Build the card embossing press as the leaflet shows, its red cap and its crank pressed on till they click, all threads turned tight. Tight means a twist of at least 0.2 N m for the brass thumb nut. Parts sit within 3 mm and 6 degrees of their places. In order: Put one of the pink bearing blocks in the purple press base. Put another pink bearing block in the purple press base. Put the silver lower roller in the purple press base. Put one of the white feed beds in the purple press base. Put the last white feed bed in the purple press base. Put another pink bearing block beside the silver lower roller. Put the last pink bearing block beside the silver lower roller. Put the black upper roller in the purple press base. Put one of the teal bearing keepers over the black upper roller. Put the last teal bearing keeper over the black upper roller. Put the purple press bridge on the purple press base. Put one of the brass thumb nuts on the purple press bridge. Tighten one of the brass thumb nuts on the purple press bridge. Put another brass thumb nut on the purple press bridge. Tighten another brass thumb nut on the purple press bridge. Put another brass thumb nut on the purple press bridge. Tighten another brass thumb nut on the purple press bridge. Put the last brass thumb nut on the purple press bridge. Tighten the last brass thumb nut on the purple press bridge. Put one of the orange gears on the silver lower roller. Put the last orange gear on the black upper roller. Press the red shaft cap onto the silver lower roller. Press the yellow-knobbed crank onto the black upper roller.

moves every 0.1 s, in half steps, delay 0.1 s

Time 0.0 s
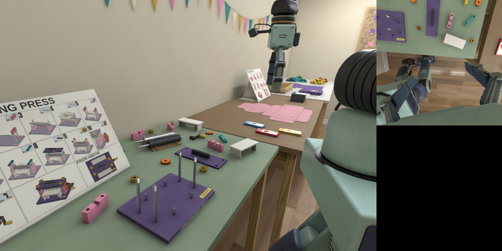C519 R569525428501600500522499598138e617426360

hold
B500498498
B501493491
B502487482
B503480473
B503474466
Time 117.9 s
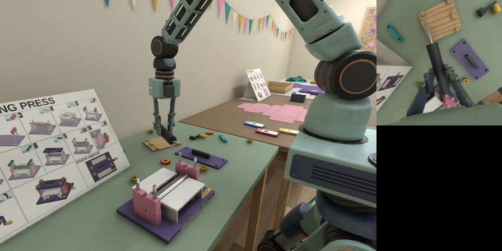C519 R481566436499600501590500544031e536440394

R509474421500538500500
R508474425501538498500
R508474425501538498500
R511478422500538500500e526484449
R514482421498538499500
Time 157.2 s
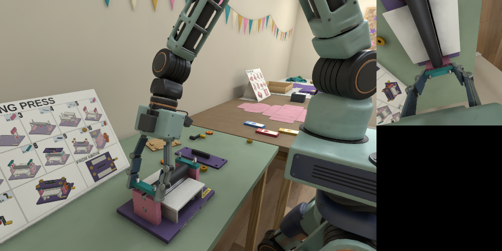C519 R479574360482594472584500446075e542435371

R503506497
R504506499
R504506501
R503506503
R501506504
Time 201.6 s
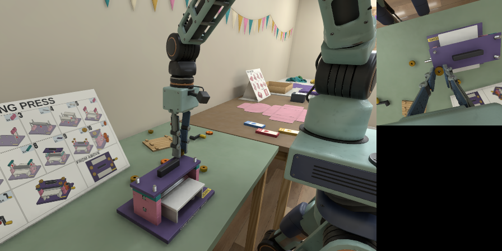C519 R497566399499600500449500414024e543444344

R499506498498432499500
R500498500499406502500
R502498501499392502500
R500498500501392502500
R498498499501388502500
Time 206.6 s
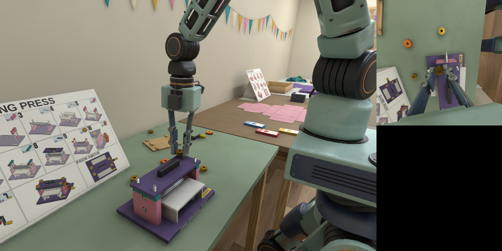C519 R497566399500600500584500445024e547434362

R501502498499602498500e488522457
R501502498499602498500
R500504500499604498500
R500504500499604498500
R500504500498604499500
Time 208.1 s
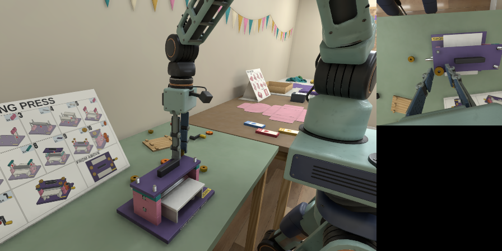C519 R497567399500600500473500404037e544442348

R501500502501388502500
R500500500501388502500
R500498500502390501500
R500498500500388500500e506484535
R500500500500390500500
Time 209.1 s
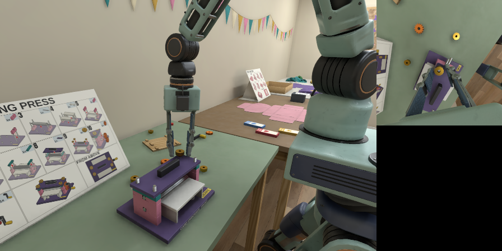C519 R497567399500600500597500523037e549431370

R500498500500388500500
R499500502499388502500
R500500500499390502500
R500500500502390501500e504496520
R500500500502390501500
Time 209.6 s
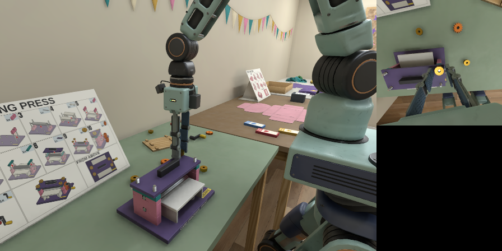C519 R497567399500600499529501596037e550429379

R501500498500390500500
R499500502500390500500
R500500500499388502500
R500500500499398502463
R500500500502440501500
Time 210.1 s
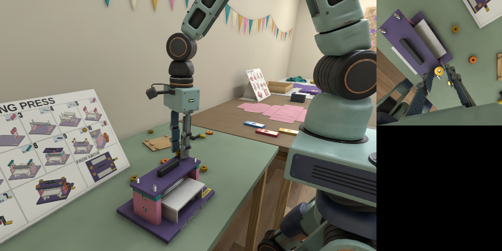C519 R497567399500600499426500567037e552428388

R500500500500494500500
R501500498500548500500
R501500498500586500500
R501500498498604499500e495502469
R500500500498606499500
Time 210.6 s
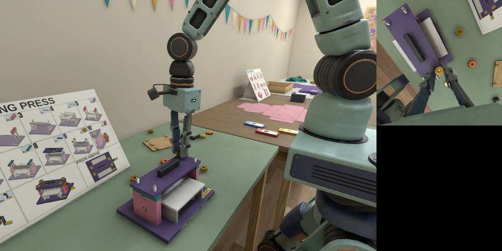C519 R497567399499600500438500578024e552428386

R500500500499604498500
R500500500499604498500
R500500500498604499500
R500500500498604499500
R500500500498604499500
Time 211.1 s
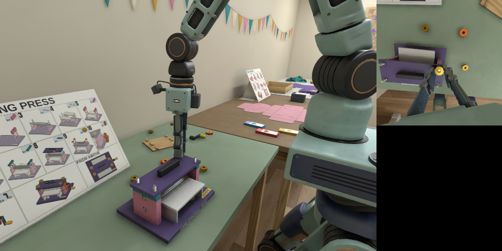C519 R497567399500600500540500592024e550429377

R500500500498602499500
R500502500498604499500e493510467
R500502500498604499500
R500502500498602499500
R500502500499606498500
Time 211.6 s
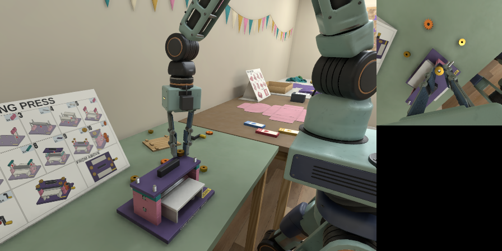C519 R497567399500600500596500529024e549431370

R500502500499606498500
R500502500499604498500
R500502500499604498500e488518457
R500502500499604498500
R500502500499602498500
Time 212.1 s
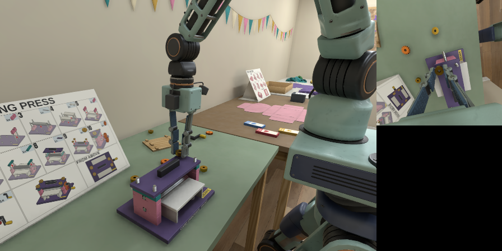C519 R497567399499600500571500430024e546435359

R500502500499604498500
R500502500499604498500
R500504500499604498500
R500504500499604498500e484532455
R500504500499596498500
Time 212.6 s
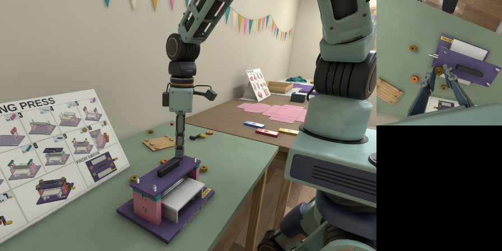C519 R497567399499600500492500400024e545440351

R500504500499560498500
R500504500498522499500
hold
hold
R501504498498482499513
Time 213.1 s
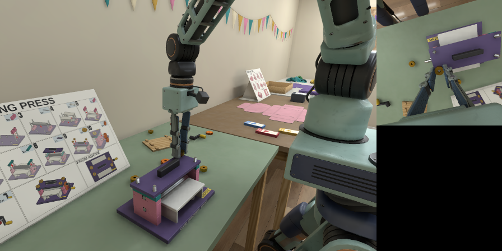C519 R497567399500600500448500415024e543444345

R501502498500462500500
R500502500500430500500
R502500501500404500500
R500500500499392502500e508474542
R500498500499386502500
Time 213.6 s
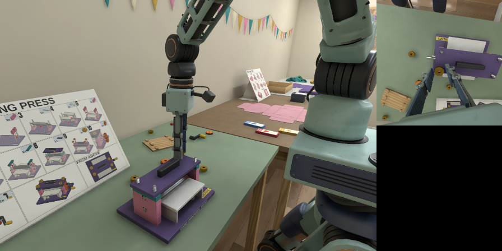C519 R497567399500600500492500400037e544440350

R500498500499388502500
R500498500501390502500
R500500500502390501500
R500500500502388501500
R499500502499390502500
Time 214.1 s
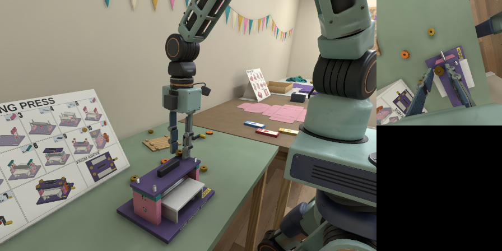C519 R497567399500600500588500452037e547433364

R500498500499388502500
R500498500500388500500
R501500498502390501500e504494526
R500500500501388502500
R500500500500390500500
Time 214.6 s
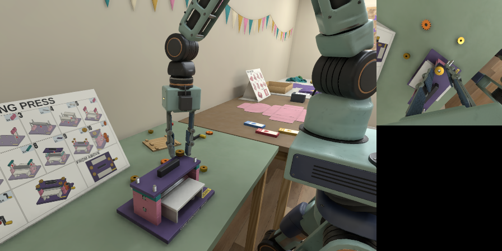C519 R497567399500600500590500543037e549431372

R500500500500388500500
R500500500500390500500
R502500501502388501500
R499500502501388502500
R500500500500388500500
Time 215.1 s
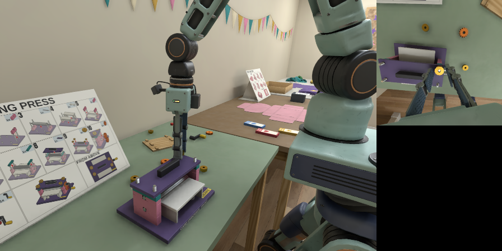C519 R497567399500600500510500600037e550429380

R500498500500388500500
R500500500500390500500e504498520
R500500500500398500463
R500500500500440500500
R500500500500496500500
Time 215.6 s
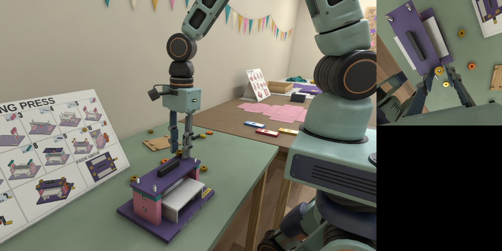C519 R497567399500600500420500560035e551429387

R500500500500548500500
R500500500500586500500
R500500500500602500500
R500500500498604499500
R500500500498604499500
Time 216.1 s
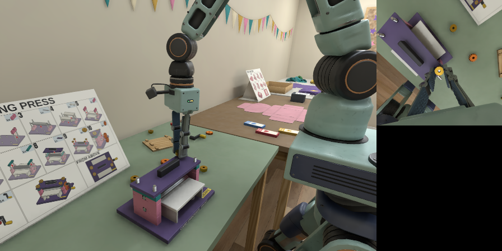C519 R497567399500600500455500589024e551429384

R500502500498606499500e493504469
R500502500498606499500
R501502498498604499500
R500502500498602499500
R500502500498606499500
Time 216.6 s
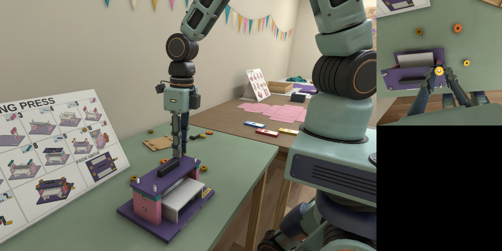C519 R497567399500600501556500583024e550430375

R500502500498604499500
R500502500498602499500
R501502498498604499500e492512466
R501502498498606499500
R501502498498604499500
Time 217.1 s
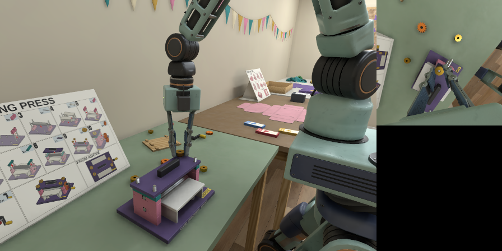C519 R497567399500600500599500510024e548431369

R500502500498602499500
R500502500499604498500
R500504500499604498500e486522458
R501504498499606498500
R501504498499604498500
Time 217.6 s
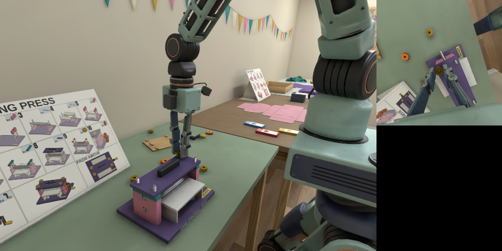C519 R497567399500600500564500424024e546435359

R500504500499602498500
R500504500498604499500
R500504500498606499500e486532458
R500504500498596499500
R500504500498560499500
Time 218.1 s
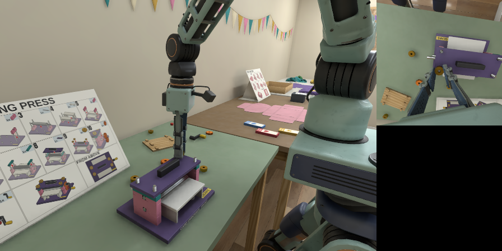C519 R497567399499600500465500407024e543443346

hold
hold
R500504500498500499500
hold
R500504500498496499513
R500504500498482499500
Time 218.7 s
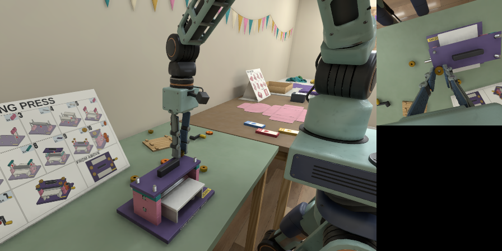C519 R497567399500600500448500414025e543444345

R500502500498464499500
R500500500500432500500
R500500500501404502500
R500500500501390502500
R502498501500390500500e509476538
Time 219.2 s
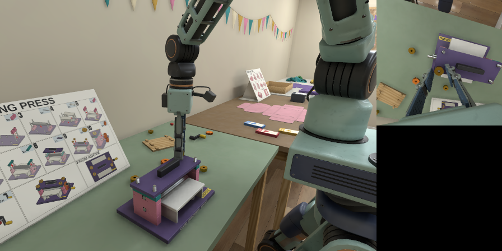C519 R497567399500600500503500400037e544440351

R500498500500388500500
R500500500499390502500
R500500500499390502500
R500498500501390502500
R500498500501392502500
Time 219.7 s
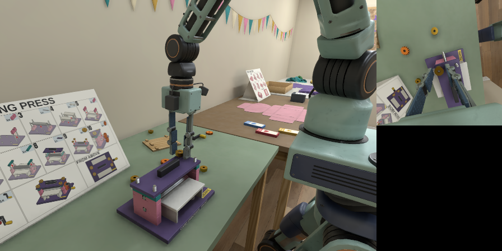C519 R497567399500600500588500453037e546434362

R502500501500390500500
R500500500500390500500
R498500499502390501500
R500498500501390502500e507492525
R500500500500388500500
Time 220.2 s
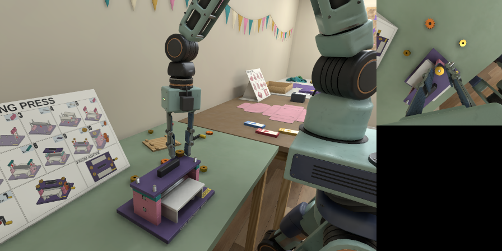C519 R496567399500600500586500551037e549431372

R500500500500388500500
R500500500499392502500
R502500501499388502500
R500500500502386501500
R500500500502388501500
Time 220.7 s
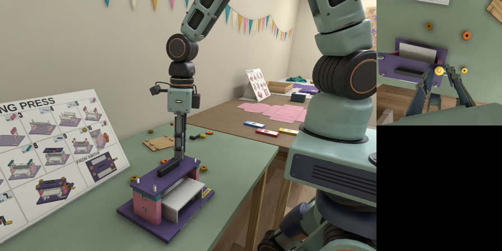C519 R497567399500600500488500599037e550429382

R500498500500390500500
R500500500500388500500
R500500500500396500463
R500500500500440500500
R500500500499494502500
